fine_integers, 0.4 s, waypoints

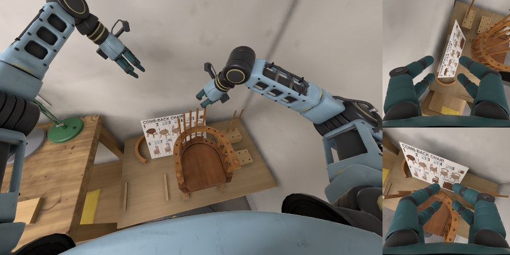R 517 -128 528, 43 21 -88, 44 -90 0, 19, tips 19 -18 131, 19 18 131, -19 18 131, -19 -18 131. L 646 141 616, 17 -45 -88, -93 -37 0, 42, tips 18 29 131, 19 -29 131, -19 -29 131, -19 29 131. Base. Head -8 54. Camera 127 -10 895, 58 -8 -81, -14 -99 0
51691,-12809,52826,-28671,-6620,-7315,1936,1857,-1779,13107,1857,1776,13105,-1857,1819,13101,-1857,-1795,13073,64566,14102,61569,23141,-15749,5888,4198,1848,2897,13096,1857,-2920,13086,-1857,-2930,13082,-1857,2903,13097,0,0,0,-1394,9479

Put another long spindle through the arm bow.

59429,-26777,48811,-29559,-3968,-7520,1892,1857,-1761,13109,1857,1742,13109,-1857,1913,13085,-1857,-1780,13098,64571,14016,61576,23141,-15754,5905,4215,1848,2975,13095,1857,-2970,13084,-1857,-2980,13080,-1857,2909,13093,-14,-3,0,-1390,9480
